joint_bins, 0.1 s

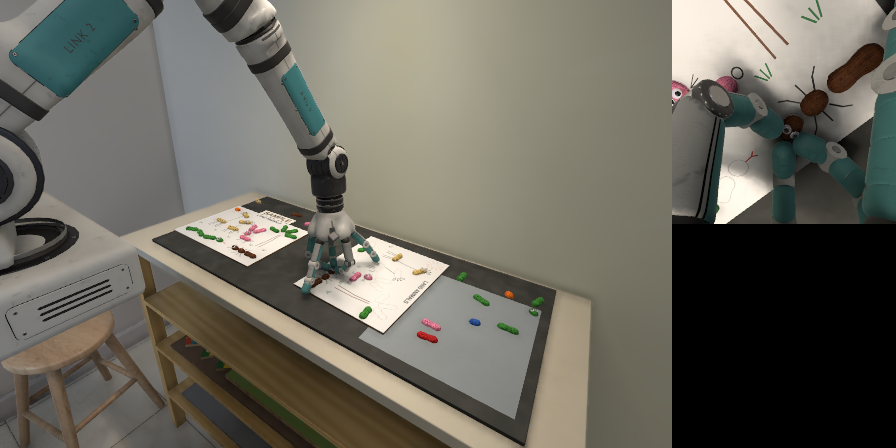R joints 14 40 107 -14 34 -78, 545 -159 16, -4 -13 -99, 25 96 -14, 12, tips 0 -15 133, 103 -34 137, 9 12 133, -7 10 132, -103 -33 137. Torso joints 669. Base. Camera -5 -543 453, 74 52 -43, 58 -81 3

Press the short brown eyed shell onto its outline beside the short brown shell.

128 128 128 128 128 128 16 128 127 129 127 129 130 128 129 129 128 128 128 128 128 128 128 128 128 128
